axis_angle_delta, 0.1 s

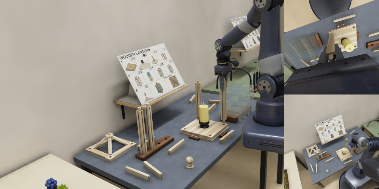R 320 -156 976, 0 0 -100, 21 98 0, 24. Base. Camera -58 1351 1462, 49 -82 -31, -87 -48 -9

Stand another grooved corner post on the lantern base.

position: 0.0 0.0 -0.4; gripper: 0.0
